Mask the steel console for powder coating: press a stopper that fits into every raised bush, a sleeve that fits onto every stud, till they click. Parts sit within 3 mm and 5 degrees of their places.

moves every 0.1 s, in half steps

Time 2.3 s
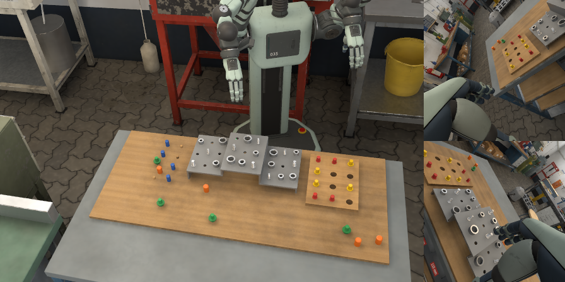C545 R505755565500600500512500401080t513490603i518589604m503590605r489590602e524703653 L606750593499600501488499599081t513510603i518411604m503411605r489410602e645710666

R499500503 L499498503
L499500503
Re502492496 Le504494495
Re503486493 Le506490494
R498498501 L498498501
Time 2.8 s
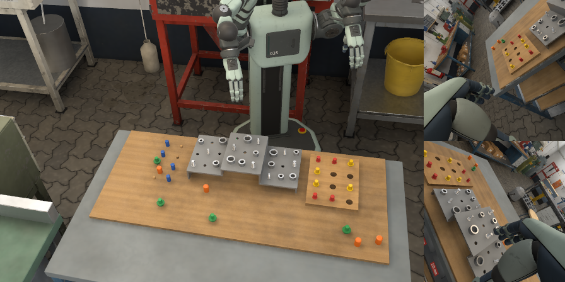C545 R505755565500600500512500401080t513490603i518589604m503590605r489590602e524702653 L606750593500600501488499599081t513510603i518411604m503411605r489410602e645709666

hold
hold
hold
hold
R499496503e502494496 L499496503e502494499
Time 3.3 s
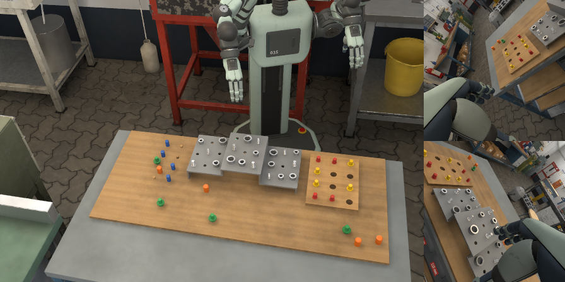C545 R505755565500600500512500401080t513490603i518589604m503590605r489590602e524701653 L606750593499600501488499599081t513510603i518411604m503411605r489410602e645708666

R499488503e502486496 L499488503e502486499
R499476503e502474496 L499476503e501474497
R499464503e501464497 L499464503e501464497
R499452503e499456498 L499452503e499456498
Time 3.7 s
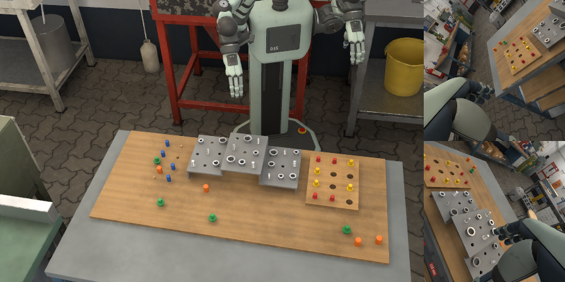C545 R505749565500600500512500401080t513490603i518589604m503590605r489590602e524696653 L606744593499600501488499599081t513510603i518411604m503411605r489410602e646703666

R499444503e496454500 L499442503e494452499
R498446501e494456499 L497444502e494454499
R497452502e496458498 L497452502e496456498
R498460501e500460496 L498460501e501458497
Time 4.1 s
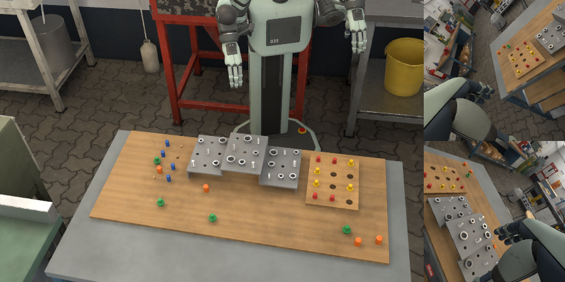C545 R505739565500600500512500401080t513490603i518589604m503590605r489590602e524687653 L606733593499600501488499599081t513510603i518411604m503411605r489410602e645694666

R499458503e501458497 L501458502e501458497
R499456503e501458497 L499456503e501458497
R499454503e499458498 L499454503e499458498
R499458503e501458497 L498458504e499458498
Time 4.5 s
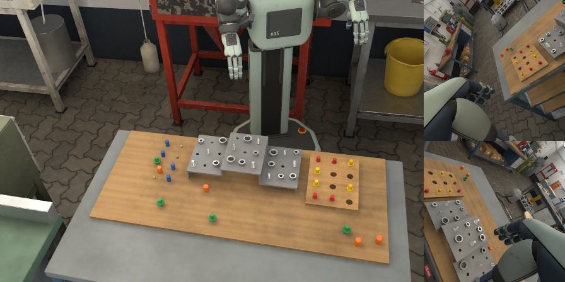C545 R505730565500600500512500401080t513490603i518589604m503590605r489590602e524678653 L606724593499600501488499599081t513510603i518411604m503411605r489410602e645685666

R499456503e499458498 L499456503e499456498
R498458501e500458496 L499456503e499458498
R498456501e498458497 L499456503e499458498
R499458503e499458498 L498458501e499458498
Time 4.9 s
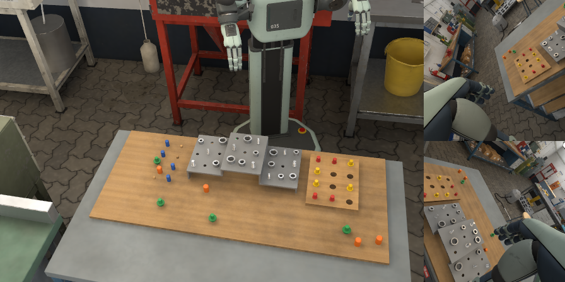C545 R505721565500600500512500401080t513490603i518589604m503590605r489590602e524669653 L606715593499600501488499599081t513510603i518411604m503411605r489410602e645676666

R498456504e499458498 L498458501e501458497
R498458504e501458497 L498458504e501458497
R499462503e501458494 L498462504e502460496
R499474503e503464493 L499472503e504464495
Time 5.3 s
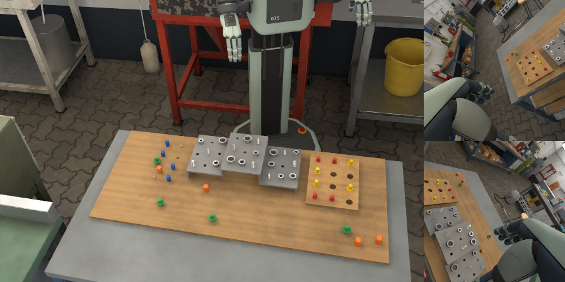C545 R505713565500600500512500401080t513490603i518589604m503590605r489590602e524660653 L606707593499600501488499599081t513510603i518411604m503411605r489410602e645667666

R499486503e503480493 L499486503e504480495
R498496501
hold
hold
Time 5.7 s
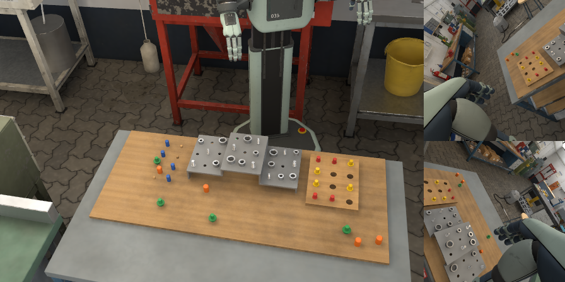C545 R505712565500600500512500401080t513490603i518589604m503590605r489590602e525658652 L606707593499600501488499599081t513510603i518411604m503411605r489410602e646665666

hold
hold
Re490496504
Re479490511
Re469486515 L498498501
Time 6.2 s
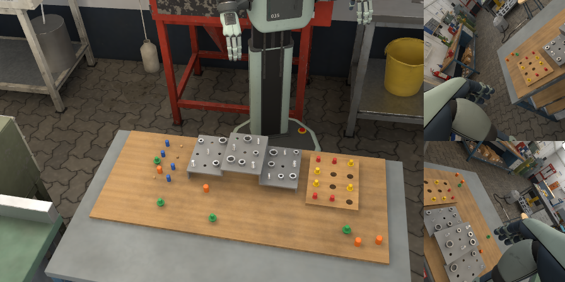C545 R505712565500600500512500401080t513490603i518589604m503590605r489590602e523657654 L606707593499600501488499599081t513510603i518411604m503411605r489410602e646665666

Re472488513
hold
hold
hold
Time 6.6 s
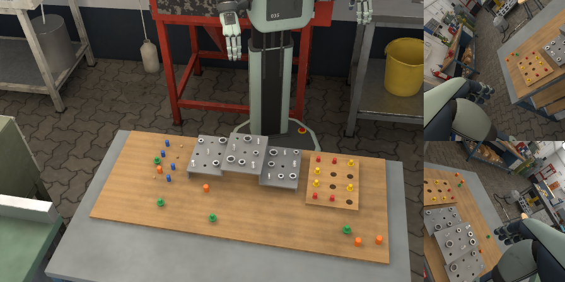C545 R505712565500600500512500401080t513490603i518589604m503590605r489590602e519655656 L606706593499600501488499599081t513510603i518411604m503411605r489410602e646665666

hold
B503499498
B510498492
B520496485
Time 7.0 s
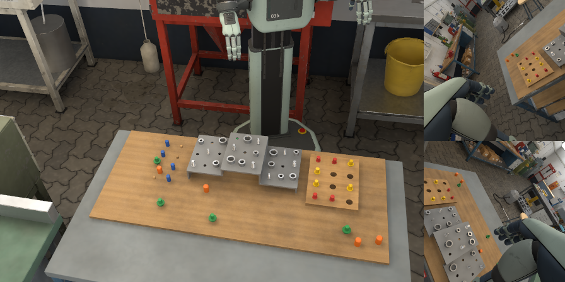C545 R504712565500600499511499401080t513490603i518589604m503590605r489590602e519655654 L605706592499600501489499599081t513510603i518411604m503411605r489410602e645665663

B529495478
B537493473
B544491467
B550489463
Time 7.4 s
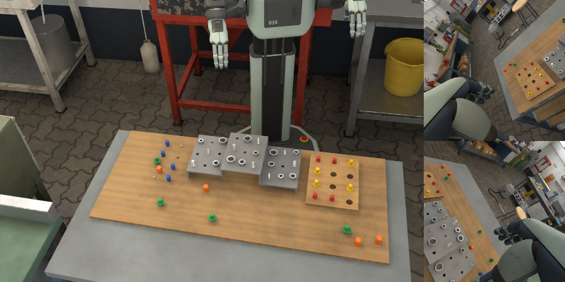C545 R493712553500600500504500400080t513490603i518589604m503590605r489590602e514655642 L596707572499600501497499600081t513510603i518411604m503411605r489410602e641665642

B553489460
B556488458
B556488457
B555488458
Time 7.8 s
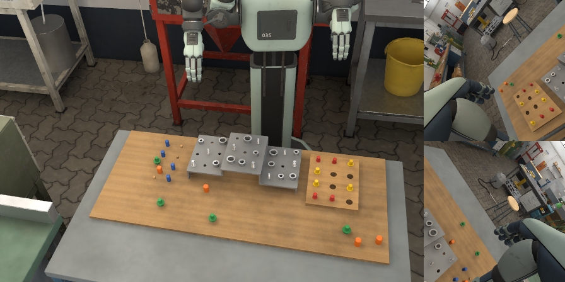C545 R473712538500600500492500400080t513490603i518589604m503590605r489590602e505655624 L578707545500600501509499600081t513510603i518411604m503411605r489410602e631665608

B552489461
B548490464
B541491469
B534493474
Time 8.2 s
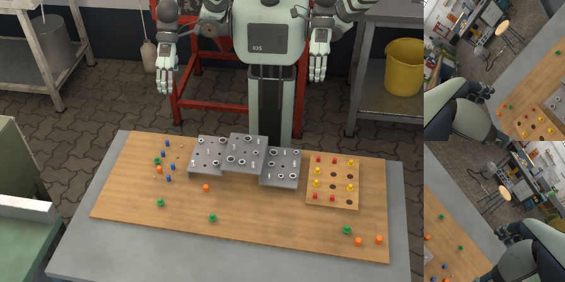C545 R454712526500600500481500402080t513490603i518589604m503590605r489590602e496655610 L559707522500600501519499598081t513510603i518411604m503411605r489410602e619665580

B526495480
B517497487
hold
hold
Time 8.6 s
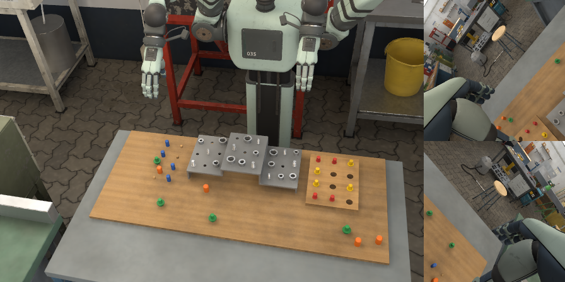C545 R446712523500600500477500403080t513490603i518589604m503590605r489590602e492655604 L550707514500600501523499597081t513510603i518411604m503411605r489410602e614664570

hold
hold
hold
hold
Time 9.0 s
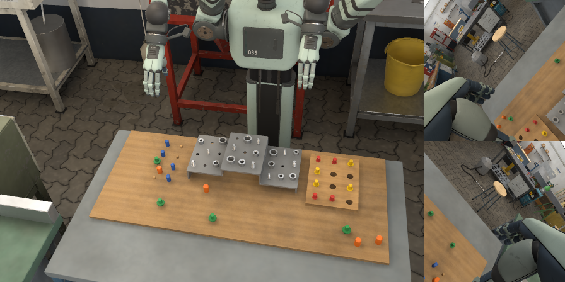C545 R447712524500600499477499403080t513490603i518589604m503590605r489590602e492655604 L552706515500600501523499597081t513510603i518411604m503411605r489410602e614665570

hold
hold
hold
R501498506 L501498506
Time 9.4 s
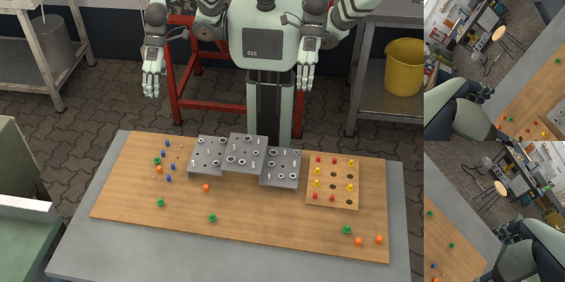C545 R447712523500600500477500403080t513490603i518589604m503590605r489590602e491655604 L551706515500600501523499597081t513510603i518411604m503411605r489410602e614665570

Lr500501500
Li501500500r500515501
Li502500500m501500500r500540492
Lm502500500r502553468
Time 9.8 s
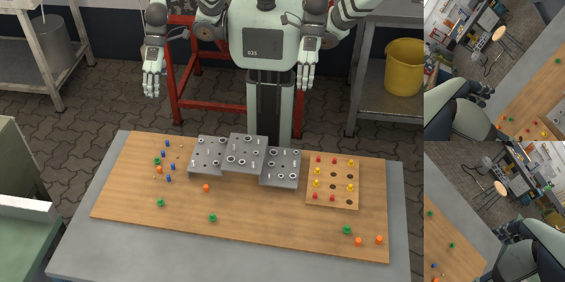C545 R447712523500600500477500403080t513490603i518589604m503590605r489590602e491655604 L551707514500600501523499597081t513510603i519411604m504411605r489427603e614665570

Lr502539454
Lr502517463
hold
Lr500500494
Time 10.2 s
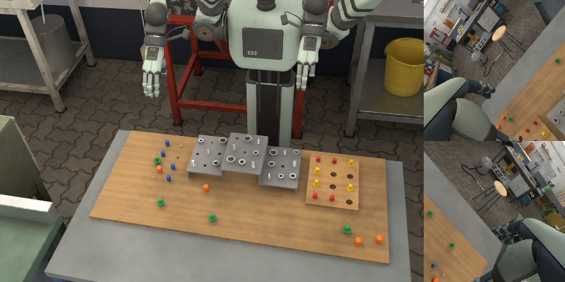C545 R447712523500600500477500403080t513490603i518589604m503590605r489590602e491655604 L551707515500600501523499597081t513511603i520411604m505411605r491466558e614665570

L500500500t500499500i500504501m500501500r500500498
L506512491500498500500t500496501i500508501m500505500e502502499
L516526480t500492501i500510501m500508500e507504500
L528544466500496500500t500490501i500510500m500510500
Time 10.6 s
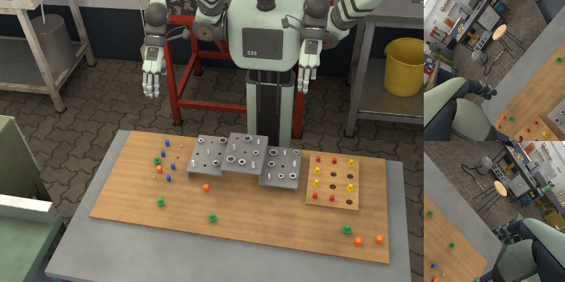C545 R447712523500600500477500403080t513490603i518589604m503590605r489590602e491655604 L552709512500600501522499597077t513507604i520419606m505415605r491466556e614665570

L537558453500494500500t500489500i500510500m500511500
L544568442500492500500t500489500i500511500m500511500
L544572439498490501500t500489500i500511500m500511500
L544574439498490501500t500489500i500511500m500511500
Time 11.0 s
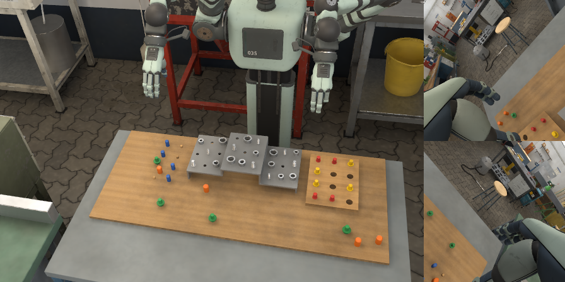C545 R447712523500600500477500403080t513490603i518589604m503590605r489590602e491655604 L561723501500600501517499599051t513493604i520432606m505428605r491466556e619671564

L545574441500492500500t500488500i500505500m500511500
L545574441500492500500t500496500i500505500m500505500
L544574439498492501500t500497500m500505500
L544574439497490499500t500499500m500502500
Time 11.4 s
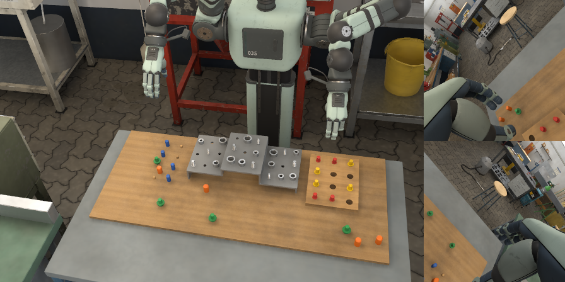C545 R447712523500600500477500403080t513490603i518589604m503590605r489590602e491655604 L570739488499600501511499599034t513485605i520439606m505438605r491466556e622679557

L544572439499490498500t501483496i499508498m500509497r500500498
L543572440500492500500t500499500i501500500m500501500r500500499
L543572440498492501500t500501500i501498500r501500500
L543574440498492501500i501496501r500500501e498548463
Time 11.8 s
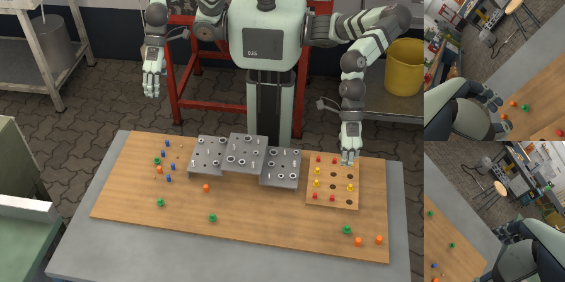C545 R447712523500600500477500403080t513490603i518589604m503590605r489590602e492655604 L580755474499600501504499600025t513479604i520441605m505441605r492466555e622687550

L545572441498492501500e493550462
L544572439497492499500e487548464
L543572440497490499500
L541572441500490500500
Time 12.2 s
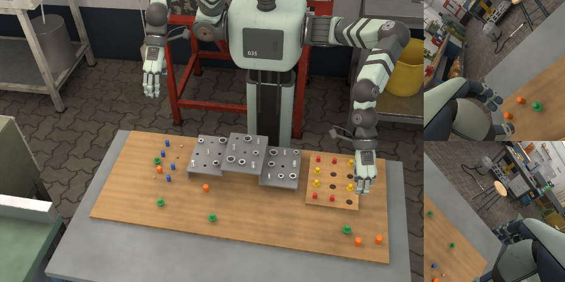C545 R447712523500600500477500403080t513490603i518589604m503590605r489590602e492655604 L589770461499600501498499600029t513482604i520440606m505440605r491466555e620697543

L543574440500492500500
L543572440497492499500
L543572440497492499500
L539568445498492501500
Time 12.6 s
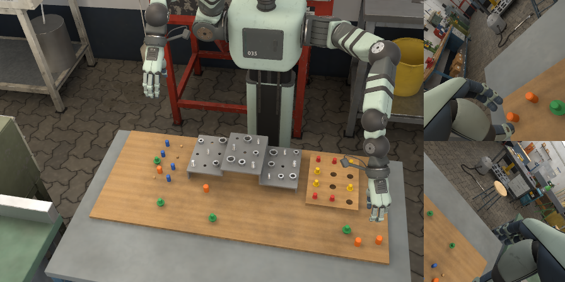C545 R447712523500600500477500403080t513490603i518589604m503590605r489590602e492655604 L598786448500600501492499600029t513482604i520440606m505440605r491466555e613709535

L534564453500492500500
L523552469
L511538484497498499500
L505518497
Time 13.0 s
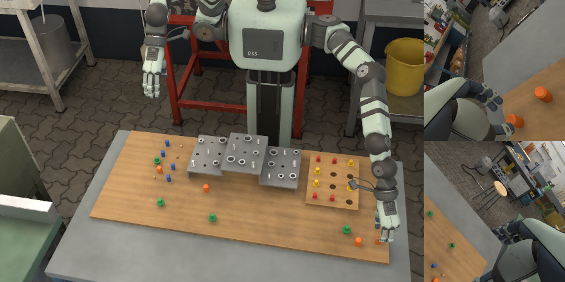C545 R447712523500600500477500403080t513490603i518589604m503590605r489590602e492655604 L604798440500600501489499599029t513482604i520440606m505440605r491466555e605722531

L501504502
hold
hold
hold
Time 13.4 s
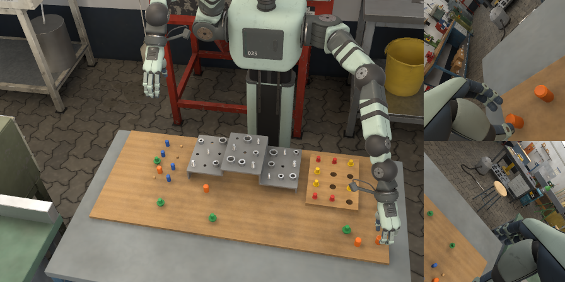C545 R447712523500600500477500403080t513490603i518589604m503590605r489590602e492655604 L604799440499600500488500599029t513482604i520440606m505440605r491466555e605723530

hold
L499496506
L497494507
hold
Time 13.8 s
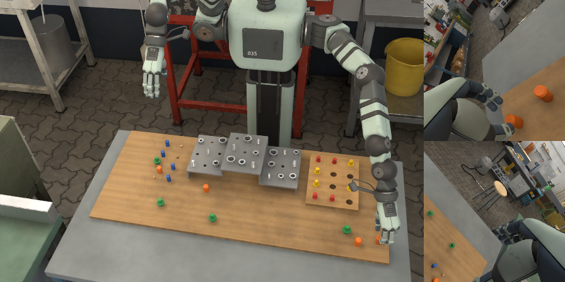C545 R447712523500600500477500403080t513490603i518589604m503590605r489590602e492655604 L604799440499600500488500599029t513482604i520440606m505440605r491466555e605722531

L499496506
hold
hold
L503512505t500498500i500503500m500502500
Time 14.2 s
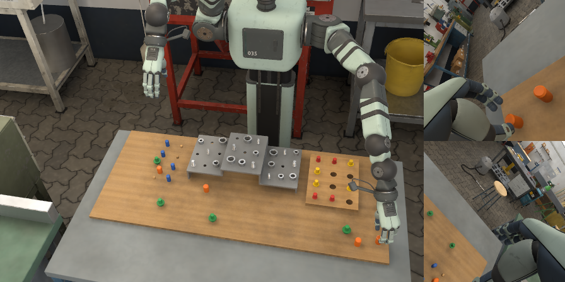C545 R447712523500600500477500403080t513490603i518589604m503590605r489590602e492655604 L604799440499600500488500599029t513482604i520440606m505440605r491466555e605722531

L504528507502498499500t500495500i500506500m500505500
L503532508
L498526504t500496500i500506500m500505500
L499514503t500497500i500506500m500505500
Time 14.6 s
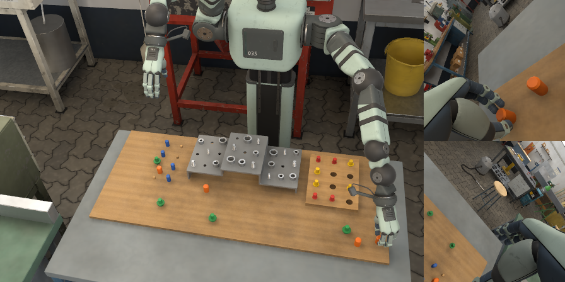C545 R447712523500600500477500403080t513490603i518589604m503590605r489590602e492655604 L605806441500600501488499599018t513477604i520446606m505446605r491466555e604726530

L498506504t500497500i500506500m500505500
Lt500497501i500506500m500505500
Lt500496501i500507500m500505500
Lt500501500i499502499m500505500
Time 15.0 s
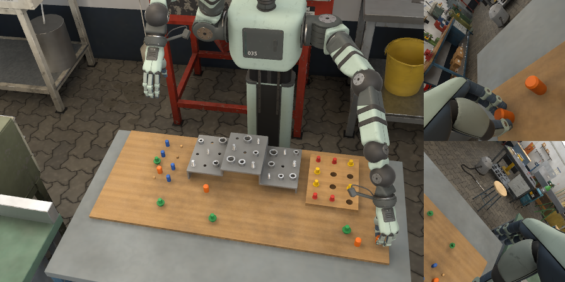C545 R447712523500600500477500403080t513490603i518589604m503590605r489590602e492655604 L605806441500600501487499599012t513476605i521452607m505451606r491466555e603727530

Lt500496499i499503499m500502499
Lt500491497i499504498m500502498r500500498
hold
L499494506t501490498i499505499m500503499r500500497
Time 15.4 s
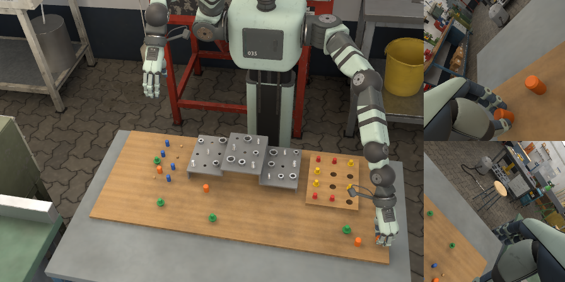C545 R447712523500600500477500403080t513490603i518589604m503590605r489590602e492655604 L605806441500600501488499599011t512475604i521452606m505451605r491466554e603727530

L499476506t501492498m500504499
L497454507r500500498
L487436520r500500498
L473430540500498500500
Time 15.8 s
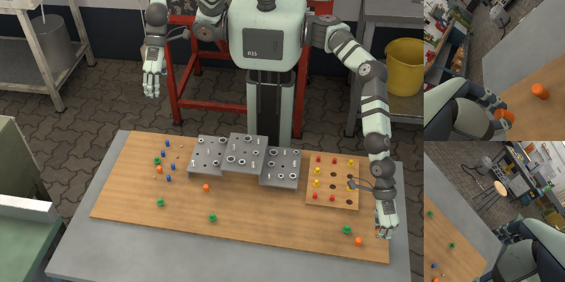C545 R447712523500600500477500403080t513490603i518589604m503590605r489590602e492655604 L603797443500600501487499599011t512475605i521452606m505451606r491466551e607720531

L454448566500496500500t502492498i499505498r500499498e546436525
L438474586500494500500
L430488596500494500500
L427490598502494499500
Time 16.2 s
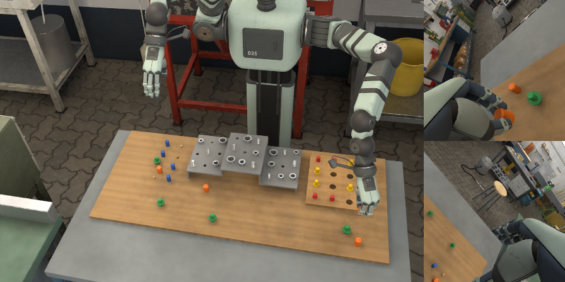C545 R447712523500600500477500403080t513490603i518589604m503590605r489590602e492655604 L591791460500600500483500599010t513475605i521452606m505451606r491465550e616708537

L427490598502494499500
L429490597501494502500
L429492597501494502500
L429492597502494499500
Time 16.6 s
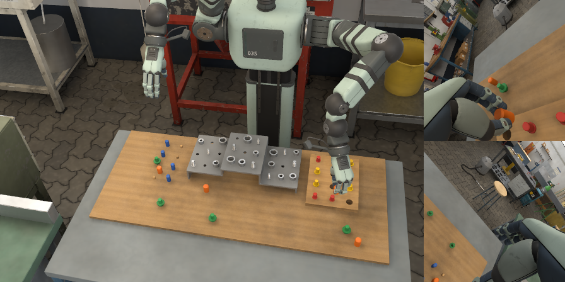C545 R447712523500600500477500403080t513490603i518589604m503590605r489590602e491655604 L576789480500600500479500598010t513475605i521452606m505451606r491465550e616702539

L427492595502494499500e455482485
L427490595500494500500e447484484
L429492597501494502500e425470486
L429490594500492500500e394450493
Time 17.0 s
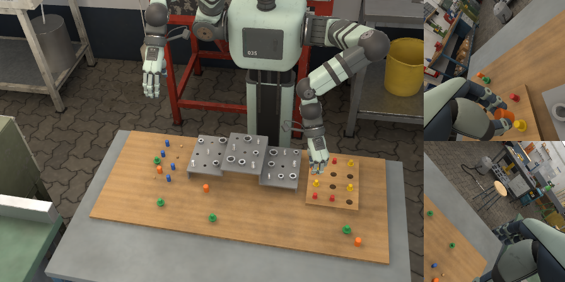C545 R447712523500600500477500403080t513490603i518589604m503590605r489590602e492655604 L562787499499600500475499597010t513475605i521453606m505451606r491465550e605697536

L435492588502492499500e383446502
L441496579502494499500e385452513
L461508558500494500500e414476509
L476518537e443502500
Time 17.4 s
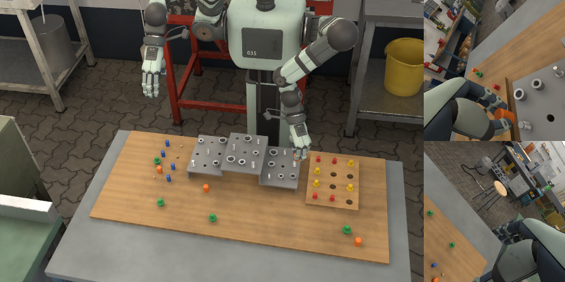C545 R446712523500600500477500403080t513490603i518589604m503590605r489590602e492655604 L551788514500600500471500596010t513475605i521453606m505451606r491465550e582688538

L490516518e475512494
L498506504501500502500e493506497
hold
L501500502
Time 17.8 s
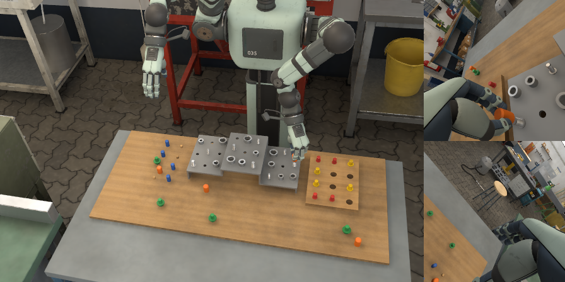C545 R447712523500600500477500403080t513490603i518589604m503590605r489590602e492655604 L550790514500600501471499596010t513475605i521453606m505451606r491465550e579689537

hold
L502504503
L504508502
L504510502501502502500
